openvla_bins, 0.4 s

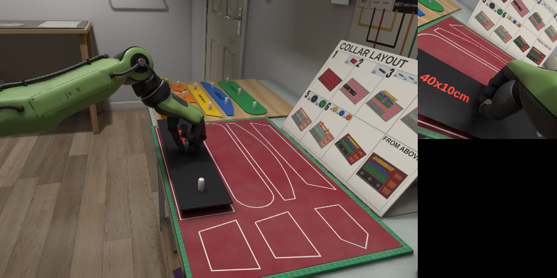R -53 16 724, -1 88 47, 99 -6 15, 3, tips 16 37 125, 24 54 126, 6 56 126, -10 42 58. Base. Camera 397, 3 -89 -45

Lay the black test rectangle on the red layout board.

127 135 133 128 127 130 0 128 128 128 128 128 128 128 128 128 128 128 128 128 128 128
